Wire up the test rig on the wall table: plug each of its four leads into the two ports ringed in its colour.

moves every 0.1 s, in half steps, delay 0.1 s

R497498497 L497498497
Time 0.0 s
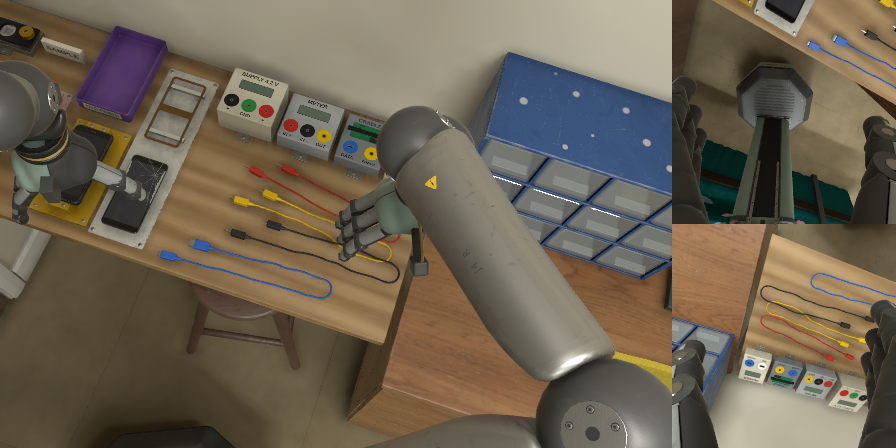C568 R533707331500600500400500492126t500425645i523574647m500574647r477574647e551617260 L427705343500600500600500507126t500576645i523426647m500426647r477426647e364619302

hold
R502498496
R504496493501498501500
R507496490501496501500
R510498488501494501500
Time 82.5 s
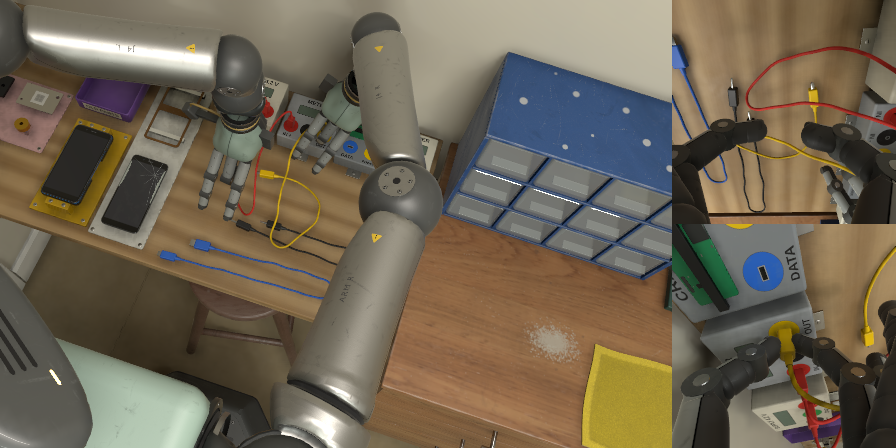C568 R514767406474596505452491413004t500490642i523578645m500512647r477578645e528678330 L478754383500600500543500590024t500522629i523398629m500480630r477398630e410657370

hold
hold
hold
hold
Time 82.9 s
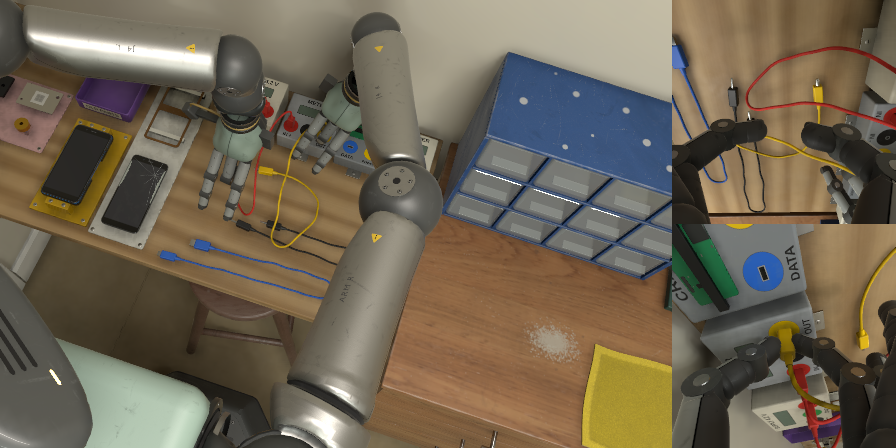C568 R514767406474596505452491413004t500490642i523578645m500512647r477578645e528678330 L478754383500600500543500590024t500522629i523398629m500480630r477398630e410657370

hold
hold
hold
hold
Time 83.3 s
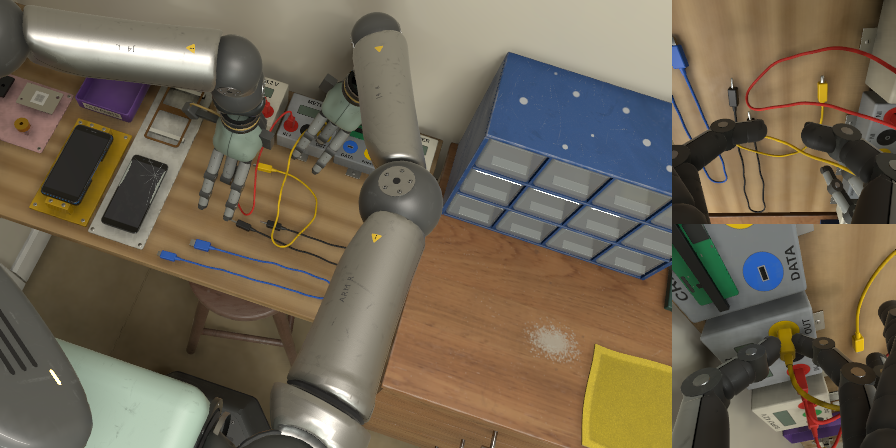C568 R514767406474596505452491413004t500490642i523578645m500512647r477578645e528678330 L478754383500600500543500590024t500522629i523398629m500480630r477398630e410657370

hold
hold
hold
hold
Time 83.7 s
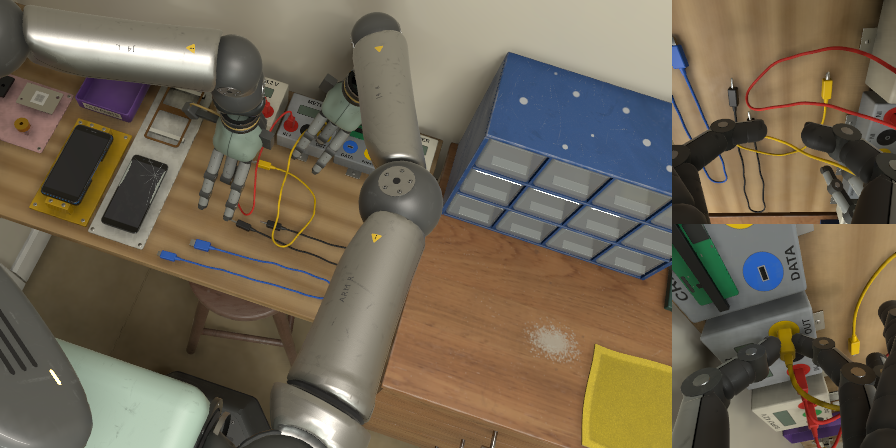C568 R514767406474596505452491413004t500490642i523578645m500512647r477578645e528678330 L478754383500600500543500590024t500522629i523398629m500480630r477398630e410657370

hold
hold
hold
hold
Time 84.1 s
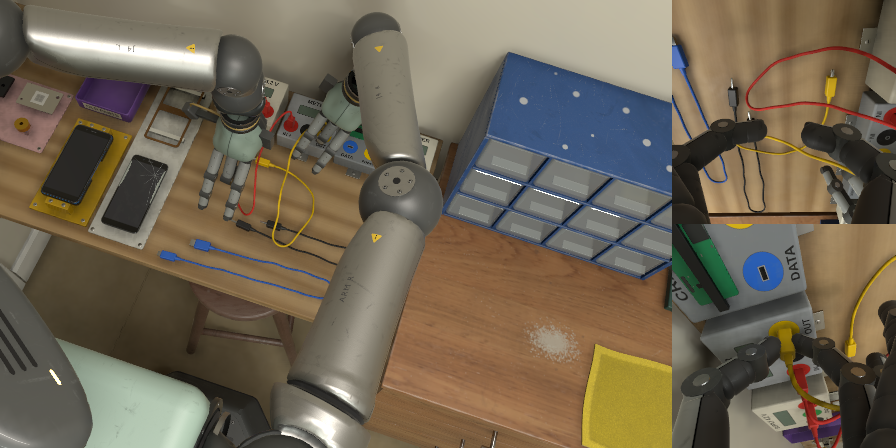C568 R514767406474596505452491413004t500490642i523578645m500512647r477578645e528678330 L478754383500600500543500590024t500522629i523398629m500480630r477398630e410657370

hold
hold
hold
hold
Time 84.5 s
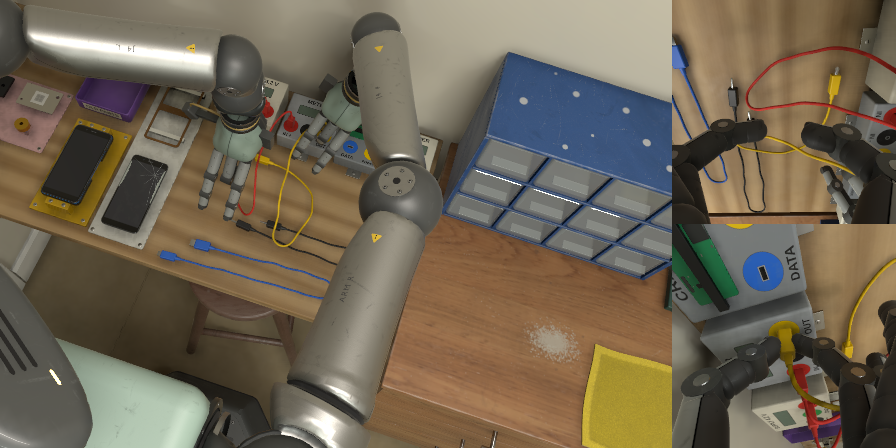C568 R514767406474596505452491413004t500490642i523578645m500512647r477578645e528678330 L478754383500600500543500590024t500522629i523398629m500480630r477398630e410657370

hold
hold
hold
hold
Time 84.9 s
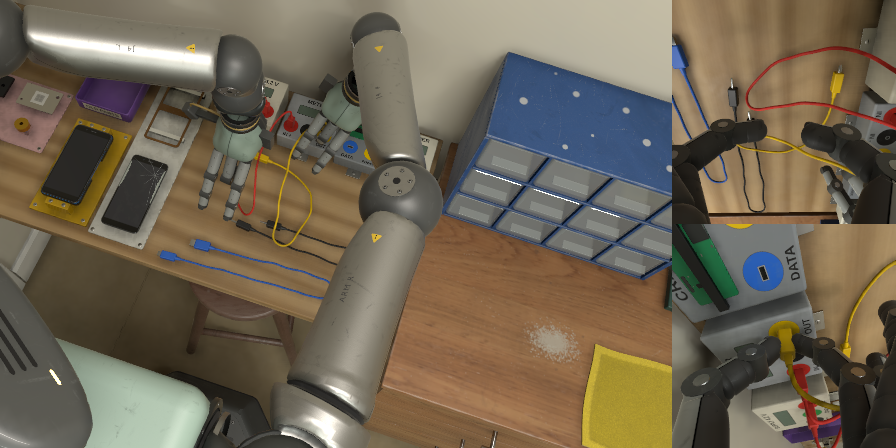C568 R514767406474596505452491413004t500490642i523578645m500512647r477578645e528678330 L478754383500600500543500590024t500522629i523398629m500480630r477398630e410657370

hold
hold
hold
hold
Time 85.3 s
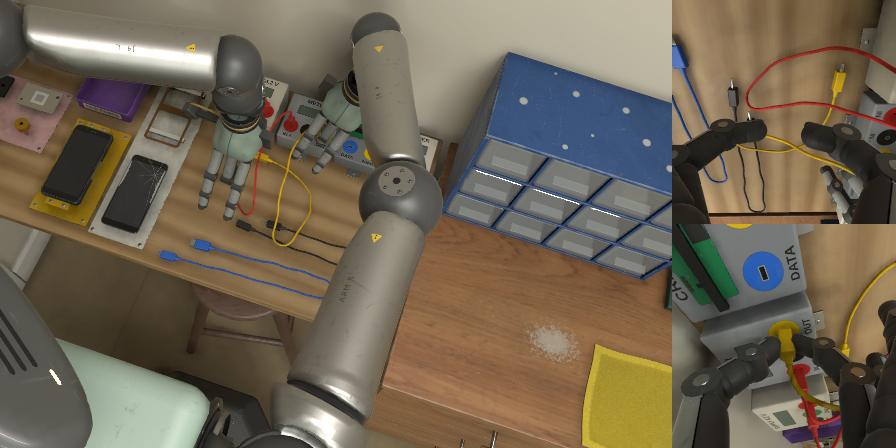C568 R514767406474596505452491413004t500490642i523578645m500512647r477578645e528678330 L478754383500600500543500590024t500522629i523398629m500480630r477398630e410657370

hold
R503514494t500523488m500456469r500501500 Lt500502500m500498500
R502506493t500512494i500507496m500469481r500508496 Lt500506500m500494500
R503502494t500494501i500514492m500496496r500517490 L504504502499498501500t500509501m500491500
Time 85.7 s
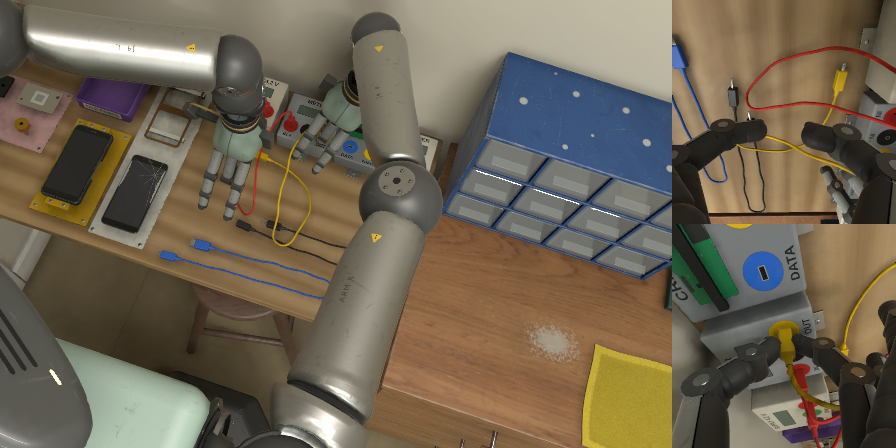C568 R514767406474596504452491413004t500490642i523578645m500512647r477578645e528678330 L478754383500600500543500590025t500522629i523398629m500480630r477398630e410657370

R503496494t500482503i500518489m500514500r500517489 L506508503496496501500t500511502m500489502
R500482494t500480503i500516489m500517500r500513491 L506510503494496503500t500512506m500489506
R497464494t500483502i500512491m500518500r500511492 L504510502496496501500t500512510m500488510
R492446491510500493500t500492501m500508500 L506510500496496501500t500510512m500491512
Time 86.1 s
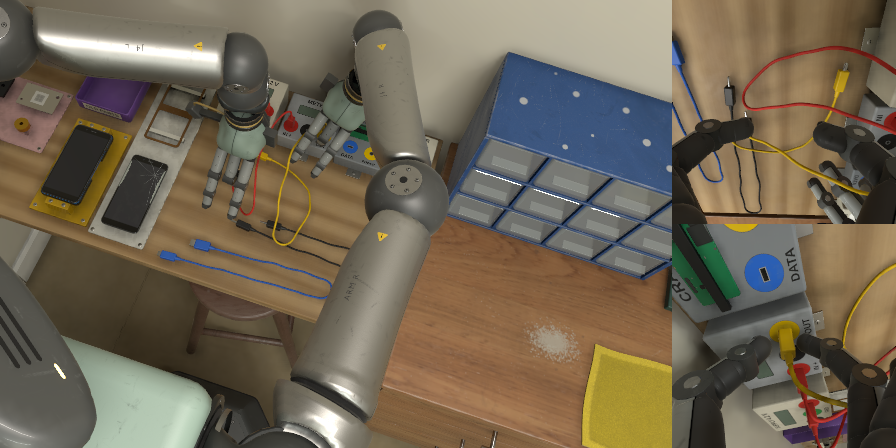C568 R514766406474597504452491413026t500477644i523596635m500521647r477595635e530677330 L479756384499600497541503591047t500533631i523398629m500468633r477398630e412658369

R492432488520500487500t500498500m500501500 L504510502496496501500t500510511m500489510
R492428486530500483500 L504508502496496501500t500511507m500489506
R492430486536500480500r500501499 L504506502496496501500t500511503m500489502
R489434483537496481500 L503508503497496503500t500511500m500489500
